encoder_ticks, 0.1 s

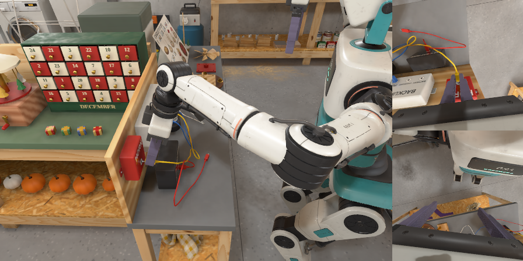R joints 151 33 -102 108 -35 97 -107, 283 -116 368, 0 0 -100, 0 100 0, 128. L joints 118 63 -109 88 -91 83 -135, 549 440 204, 30 12 -95, -36 93 0, 12. Torso joints 296. Base. Camera 224 845 696, 33 -71 -62, -92 -40 -2
3762,2429,893,3281,1644,3152,833,128,3393,2768,808,3049,1012,2997,508,12,296,0,0,2048

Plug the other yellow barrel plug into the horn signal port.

3762,2428,892,3280,1644,3152,832,128,3387,2760,809,3032,1013,2993,500,0,296,0,0,2048
